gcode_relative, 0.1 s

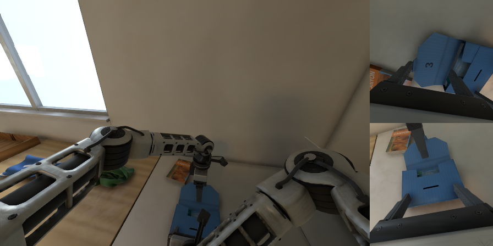R 355 32 49, 68 1 -73, 2 -100 0, 108. L 519 33 59, -4 0 -100, -100 -1 4, 90. Base. Camera 130 18 533, 89 18 -41, 20 -98 0

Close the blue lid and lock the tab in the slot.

T1 G91 G1 X0.0 Y0.0 Z0.0 A0.0 B0.0 C0.0 S108.1
T2 G91 G1 X-6.0 Y0.1 Z9.2 A0.0 B0.0 C0.0 S89.7
